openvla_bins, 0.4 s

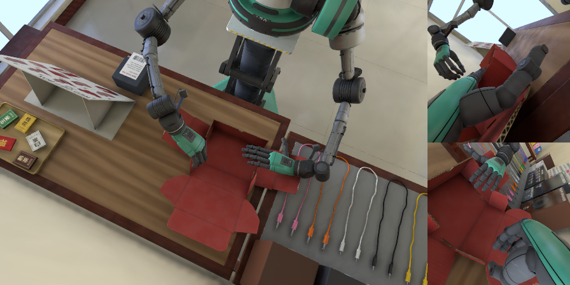R -73 40 875, -15 56 82, 91 40 -11, 23, tips 16 30 123, 21 66 125, 4 69 125, -13 70 122, -28 72 109. L 185 86 996, -53 31 79, 76 58 29, 91, tips 117 -42 42, 27 -142 99, 4 -153 102, -17 -144 98, -39 -123 84. Base. Camera 975, 3 -33 -94

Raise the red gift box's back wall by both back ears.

125 131 141 128 128 128 82 128 124 130 128 131 129 128 129 129 128 128 128 128 128 128 128 128 128 128 128 128 242 128 127 127 129 125 125 128 128 128 128 128 128 128 128 128 128 128 128
